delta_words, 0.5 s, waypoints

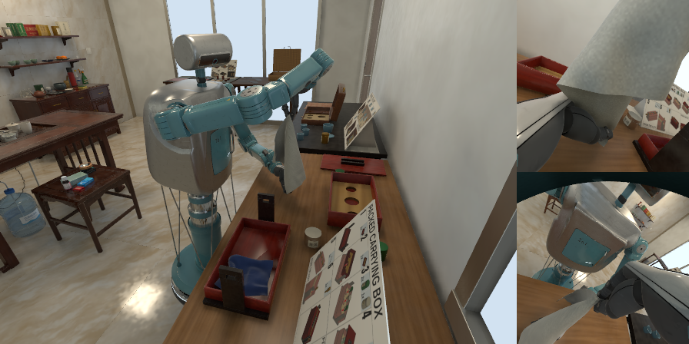R 111 290 992, 0 100 -1, -76 0 65, 0, tips 12 40 124, 21 45 124, 5 49 126. L 104 582 936, -15 34 -93, -99 0 16, 0, tips 14 -41 125, 20 -51 126, 5 -47 125. Base. Camera 664, -1 47 88, 100 3 0

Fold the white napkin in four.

R right 1 up 8 away 2 tipaway 0t506522491i499488495m500492496 L down 5 near 2t503477491i500516493m500507496 B500500500
